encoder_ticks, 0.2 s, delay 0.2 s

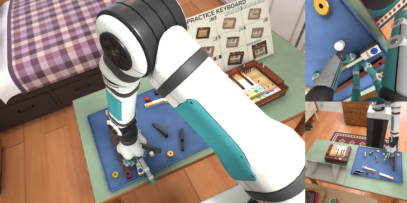R joints -27 48 113 0 19 -56, 470 207 22, 0 0 -100, 12 99 0, 13, tips 0 -14 146, 113 -37 129, 9 12 147, -8 11 147, -110 -35 132. Torso joints 765. Base. Camera 46 195 826, 63 -14 -77, -36 -92 -13
1744,2593,3332,2048,2266,1408,13,0,-14,146,113,-37,129,9,12,147,-8,11,147,-110,-35,132,765,0,0,2048

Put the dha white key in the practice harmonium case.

1744,2596,3330,2045,2266,1411,0,0,-12,146,113,-36,129,5,7,147,-6,8,147,-113,-37,129,765,0,0,2048
